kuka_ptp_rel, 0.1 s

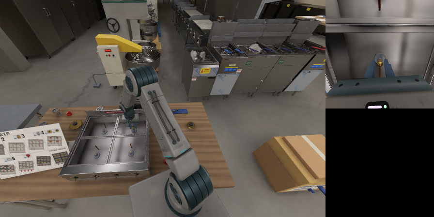R joints -9 50 8 100 -10 31 -144, 566 135 105, -1 1 -100, 23 97 1, 25. Torso joints 602. Base. Head -21 46. Camera -2 122 854, 64 -25 -72, -36 -93 0

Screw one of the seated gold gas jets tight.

PTP_REL {A1 3.98, A2 0.89, A3 5.38, A4 -0.05, A5 -7.45, A6 1.36, A7 -3.68}
